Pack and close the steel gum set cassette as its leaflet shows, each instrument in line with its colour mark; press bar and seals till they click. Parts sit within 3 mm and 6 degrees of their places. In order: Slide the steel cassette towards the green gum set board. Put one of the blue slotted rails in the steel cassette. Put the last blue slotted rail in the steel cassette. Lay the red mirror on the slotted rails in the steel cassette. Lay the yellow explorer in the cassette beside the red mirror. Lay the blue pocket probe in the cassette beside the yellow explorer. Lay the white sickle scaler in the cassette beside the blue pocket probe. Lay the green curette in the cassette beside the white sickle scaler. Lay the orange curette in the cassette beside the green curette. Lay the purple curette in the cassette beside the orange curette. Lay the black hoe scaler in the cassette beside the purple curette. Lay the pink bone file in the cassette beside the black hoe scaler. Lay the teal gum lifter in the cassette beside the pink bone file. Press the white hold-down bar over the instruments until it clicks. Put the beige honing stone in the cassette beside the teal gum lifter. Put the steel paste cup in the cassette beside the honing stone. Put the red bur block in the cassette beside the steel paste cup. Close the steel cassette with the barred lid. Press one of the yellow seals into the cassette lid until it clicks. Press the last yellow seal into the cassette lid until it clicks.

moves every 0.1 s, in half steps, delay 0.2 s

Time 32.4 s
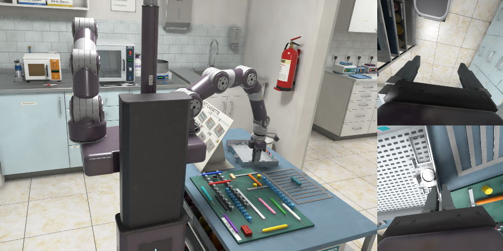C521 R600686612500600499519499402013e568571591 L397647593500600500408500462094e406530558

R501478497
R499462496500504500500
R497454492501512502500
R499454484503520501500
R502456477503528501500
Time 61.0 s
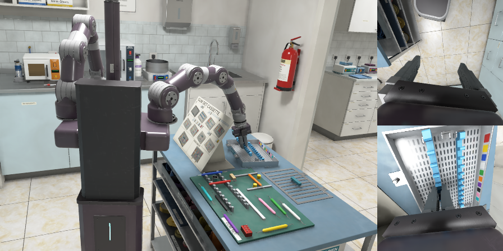C521 R592683651526597502595474519011e540577620 L392647646500600500400500493094e390530609

hold
hold
R498496497
hold
R498496497
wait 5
R498498497
R499502496499500498500
R500506493
R500508493498502501500
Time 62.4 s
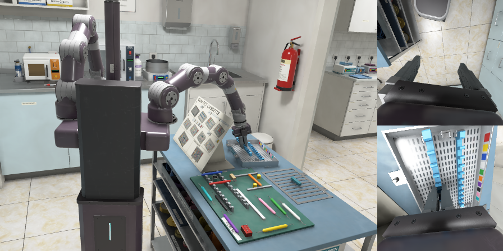C521 R592684651526597502595474519011e540577620 L392647646500600500400500493094e390530609

R499506496
R501506497500500500500
R498508497
R498508497
R499508498
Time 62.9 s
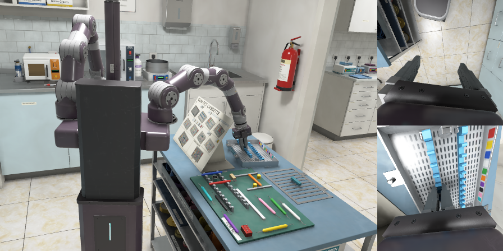C521 R592686650526597501595475519011e540580620 L392647646500600500400500493094e390530609

R499504498
R497500499
R497498502
R496498505
R497498502502500499500
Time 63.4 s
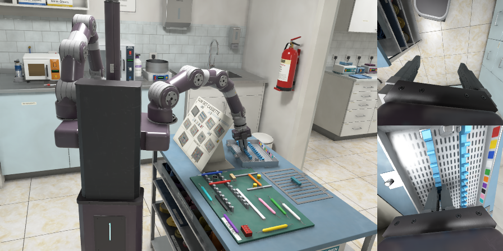C521 R592688650526597501595475519011e541581620 L392647646500600500400500493094e390530609

R499500498503500501500
R499502498504500499500
R497500499503500501500
R493498497
R493498497499500506500
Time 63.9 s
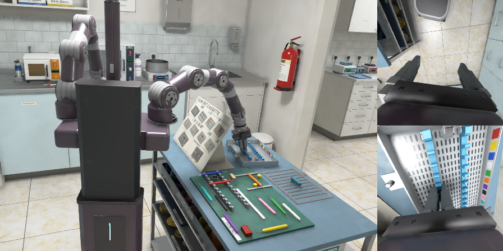C521 R592689650525597503595475518011e541581620 L392647646500600500400500493094e390530609

R495498496497500517500
R498498497494500528500
R499500498496500531500
R497502499498500526500
R497502499498500518500
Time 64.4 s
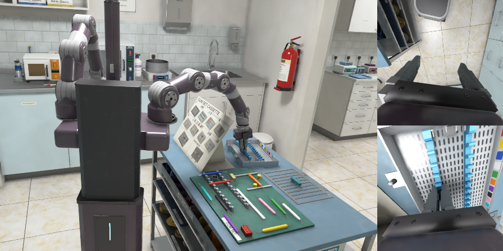C521 R591689650506600499598494519011e544587619 L392647646500600500400500493094e390530609

R498504497500500512500
R498508497
R498510497
R498512497
R498514497
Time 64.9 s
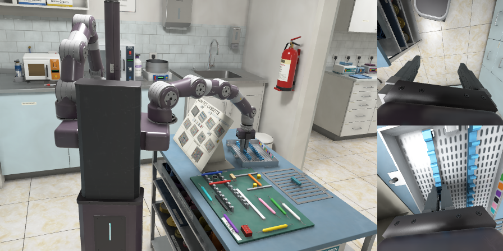C521 R591690650499600497598501519011e545593618 L392647646500600500400500493094e390530609

hold
R499498498500500500500
hold
R499498498502500499500
hold
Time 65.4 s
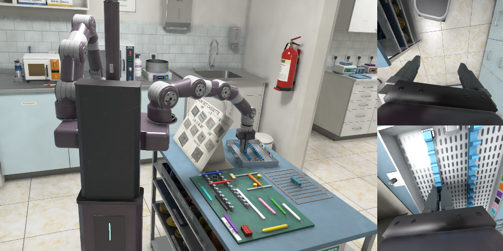C521 R591690650499600497598502519011e545594618 L392647646500600500400500493094e390530609

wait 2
R498498497
R498502497503500501500
R498506497
R498510497
R498512497
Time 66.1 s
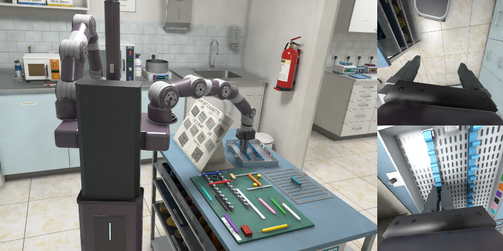C521 R591690650500600497598501519011e545593618 L392647646500600500400500493094e390530609

hold
hold
R498500497
R498486497
R498476497
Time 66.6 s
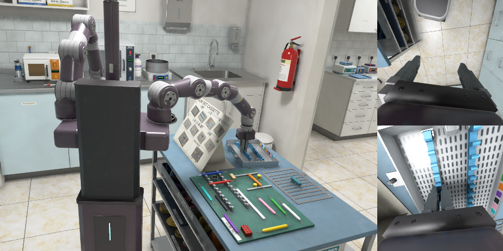C521 R591690650500600497598501519011e545594618 L392647646500600500400500493094e390530609

R498470497
R496478498
hold
hold
hold
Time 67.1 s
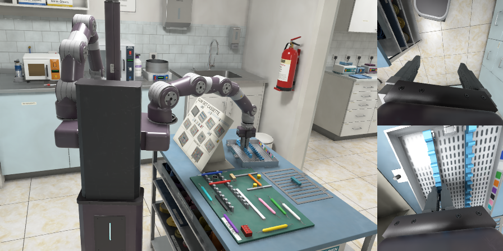C521 R591686650499600498598501519011e545589618 L392647646500600500400500493094e390530609

hold
hold
R498496497
hold
hold
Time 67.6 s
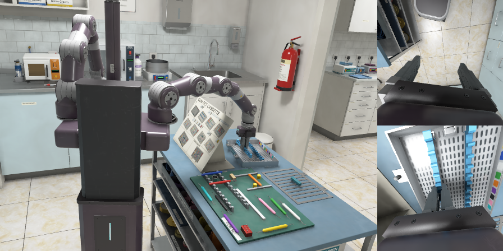C521 R591686650499600498598501519011e545589618 L392647646500600500400500493094e390530609

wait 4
R499498498501500497500
R499498498502500489500
R499496498505500482500
R499496498504500481500
R499496496504500481500
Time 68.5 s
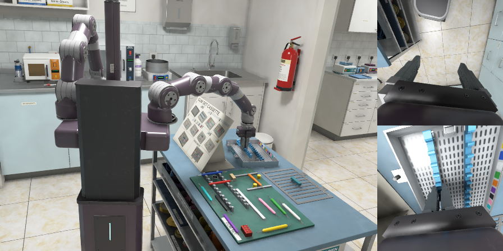C521 R592686650506600500598494519011e544585618 L392647646500600500400500493094e390530609

R501498497504498481500
R501498497504498481500
R501498497502500482500
R499500498503500486500
R497506499
